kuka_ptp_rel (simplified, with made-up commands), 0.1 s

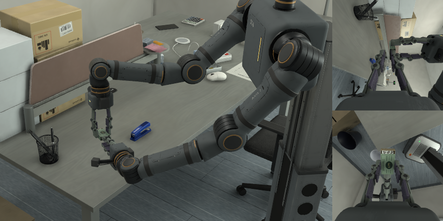R joints 42 -10 57 1 -99 77, 611 -102 261, -1 14 -99, -95 -32 -3, 34. L joints 27 -7 41 85 -64 -22, 599 -61 239, 32 -94 -14, 1 -14 99, 15. Torso joints 893. Camera 640 1387 1196, -15 -86 -49, -99 14 4

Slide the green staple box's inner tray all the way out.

R: PTP_REL {A1 0.08, A2 -0.11, A3 -0.13, A4 -0.28, A5 -0.05, A6 -0.19}
R: GRIP(30.8)
L: PTP_REL {A1 -1.04, A2 0.65, A3 1.93, A4 0.00, A5 -0.61, A6 0.94}
L: GRIP(15.5)
